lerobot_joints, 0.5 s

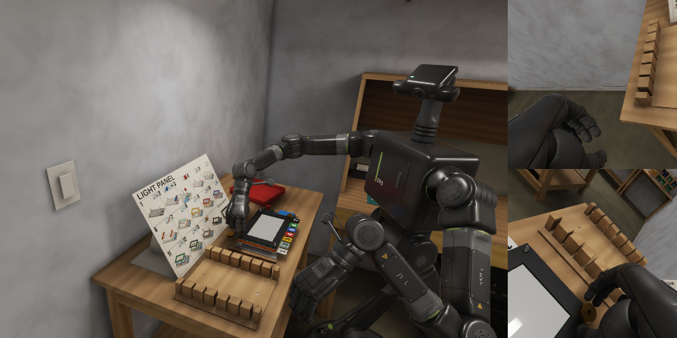R joints 78 31 -88 74 104 -53 -41, 542 -78 57, 0 0 -100, 26 97 0, 31, tips 15 24 124, 24 70 125, 6 70 126, -10 40 66, -21 39 60. L joints 23 40 -6 125 29 -104 36, 433 321 124, 0 0 -100, -97 -24 0, 18, tips 15 -30 125, 21 -63 125, 4 -64 126, -13 -64 121, -27 -65 109. Torso joints 359. Base. Camera 651 786 656, -15 -92 -37, -99 14 6
{"right_j1.pos": 78.1, "right_j2.pos": 31.1, "right_j3.pos": -87.6, "right_j4.pos": 74.2, "right_j5.pos": 104.1, "right_j6.pos": -52.9, "right_j7.pos": -40.8, "right_grip.pos": 33, "right_thumb_x.pos": 15.5, "right_thumb_y.pos": 23.7, "right_thumb_z.pos": 123.7, "right_index_x.pos": 23.6, "right_index_y.pos": 69.9, "right_index_z.pos": 125.2, "right_middle_x.pos": 6.4, "right_middle_y.pos": 70.1, "right_middle_z.pos": 125.7, "right_ring_x.pos": -10.0, "right_ring_y.pos": 40.3, "right_ring_z.pos": 66.0, "right_little_x.pos": -21.0, "right_little_y.pos": 39.0, "right_little_z.pos": 59.6, "left_j1.pos": 22.8, "left_j2.pos": 39.8, "left_j3.pos": -6.1, "left_j4.pos": 124.8, "left_j5.pos": 29.4, "left_j6.pos": -103.8, "left_j7.pos": 35.6, "left_grip.pos": 19, "left_thumb_x.pos": 15.5, "left_thumb_y.pos": -30.5, "left_thumb_z.pos": 124.6, "left_index_x.pos": 21.2, "left_index_y.pos": -63.1, "left_index_z.pos": 125.3, "left_middle_x.pos": 3.5, "left_middle_y.pos": -63.8, "left_middle_z.pos": 125.7, "left_ring_x.pos": -12.7, "left_ring_y.pos": -64.2, "left_ring_z.pos": 121.3, "left_little_x.pos": -27.3, "left_little_y.pos": -65.4, "left_little_z.pos": 109.3, "t1.pos": 359.3, "forward.pos": 0.0, "left.pos": 0.0, "turn_left.pos": 0.0}

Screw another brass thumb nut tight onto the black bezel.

{"right_j1.pos": 78.1, "right_j2.pos": 31.0, "right_j3.pos": -87.6, "right_j4.pos": 74.0, "right_j5.pos": 104.2, "right_j6.pos": -53.1, "right_j7.pos": -41.0, "right_grip.pos": 20, "right_thumb_x.pos": 15.5, "right_thumb_y.pos": 31.7, "right_thumb_z.pos": 123.7, "right_index_x.pos": 23.6, "right_index_y.pos": 60.9, "right_index_z.pos": 125.1, "right_middle_x.pos": 6.4, "right_middle_y.pos": 64.1, "right_middle_z.pos": 124.7, "right_ring_x.pos": -10.0, "right_ring_y.pos": 40.2, "right_ring_z.pos": 65.2, "right_little_x.pos": -21.2, "right_little_y.pos": 39.1, "right_little_z.pos": 59.2, "left_j1.pos": 22.8, "left_j2.pos": 39.8, "left_j3.pos": -6.1, "left_j4.pos": 124.8, "left_j5.pos": 29.4, "left_j6.pos": -103.8, "left_j7.pos": 35.6, "left_grip.pos": 19, "left_thumb_x.pos": 15.5, "left_thumb_y.pos": -30.6, "left_thumb_z.pos": 124.6, "left_index_x.pos": 21.2, "left_index_y.pos": -63.2, "left_index_z.pos": 125.3, "left_middle_x.pos": 3.5, "left_middle_y.pos": -63.2, "left_middle_z.pos": 125.7, "left_ring_x.pos": -12.7, "left_ring_y.pos": -64.2, "left_ring_z.pos": 121.3, "left_little_x.pos": -27.2, "left_little_y.pos": -65.0, "left_little_z.pos": 109.2, "t1.pos": 359.3, "forward.pos": 0.1, "left.pos": 0.1, "turn_left.pos": 0.0}
